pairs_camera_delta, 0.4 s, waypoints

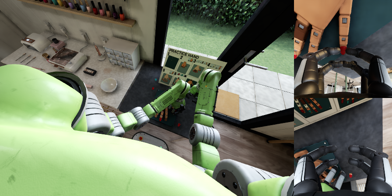R 339 3 748, 0 44 90, 77 57 -28, 25, tips 19 -21 131, 18 20 131, -18 20 131, -18 -20 131. L 226 108 762, 9 67 74, 94 -31 16, 10, tips 18 13 131, 18 -13 131, -18 -5 129, -18 5 130. Base. Camera 761, 0 -44 -90

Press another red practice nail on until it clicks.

R: position x=+0 y=+0 z=+0 rotation rx=-0.2 ry=-0.2 rz=+0.1 grip=-1 thumb thumb_x=+0 thumb_y=+0 thumb_z=+0 index index_x=+0 index_y=+0 index_z=+0 middle middle_x=+0 middle_y=+0 middle_z=+0 ring ring_x=+0 ring_y=+0 ring_z=+0 | L: position x=+0 y=+4 z=+7 grip=-10 thumb thumb_x=+0 thumb_y=-17 thumb_z=-11 index index_x=+0 index_y=+24 index_z=-17 middle middle_x=+0 middle_y=+23 middle_z=-17 ring ring_x=+0 ring_y=-23 ring_z=-17 | base forward=+0 left=+0 turn_left=+0.0
